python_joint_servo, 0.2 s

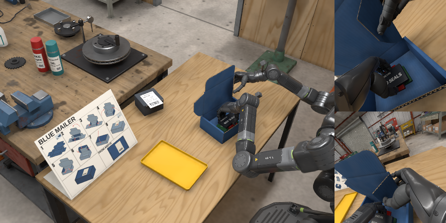R joints 36 23 -22 95 53 -51 55, 595 -77 961, 14 87 -47, 99 -16 0, 52, tips 14 16 124, 21 102 125, 4 64 125, -12 63 121, -27 99 105. L joints 48 11 -53 94 16 -86 48, 529 6 843, 1 0 -100, -99 11 -1, 51, tips 15 -12 124, 21 -78 125, 4 -78 125, -12 -79 122, -28 -75 109. Torso joints 282. Base. Camera -117 1184 2093, 50 -54 -68, -74 -67 0
right.servo_j([0.632, 0.402, -0.388, 1.661, 0.919, -0.888, 0.961])
right.gripper.move(0.052)
right.move_thumb(0.014, 0.016, 0.124)
right.move_index(0.021, 0.102, 0.125)
right.move_middle(0.004, 0.064, 0.125)
right.move_ring(-0.012, 0.063, 0.121)
right.move_little(-0.027, 0.099, 0.105)
left.servo_j([0.843, 0.199, -0.928, 1.636, 0.279, -1.507, 0.830])
left.gripper.move(0.051)
left.move_thumb(0.015, -0.012, 0.124)
left.move_index(0.021, -0.078, 0.125)
left.move_middle(0.004, -0.078, 0.125)
left.move_ring(-0.012, -0.079, 0.122)
left.move_little(-0.028, -0.075, 0.109)
torso.move(0.282)
base.move(0.000, 0.000, 0.000)

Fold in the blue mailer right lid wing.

right.servo_j([0.639, 0.389, -0.394, 1.650, 0.905, -0.885, 0.966])
right.gripper.move(0.051)
right.move_thumb(0.015, 0.015, 0.124)
right.move_index(0.021, 0.104, 0.125)
right.move_middle(0.004, 0.059, 0.125)
right.move_ring(-0.012, 0.059, 0.121)
right.move_little(-0.028, 0.102, 0.103)
left.servo_j([0.835, 0.202, -0.933, 1.633, 0.271, -1.497, 0.834])
left.gripper.move(0.036)
left.move_thumb(0.017, -0.042, 0.118)
left.move_index(0.021, -0.063, 0.123)
left.move_middle(0.004, -0.069, 0.123)
left.move_ring(-0.012, -0.075, 0.121)
left.move_little(-0.028, -0.074, 0.109)
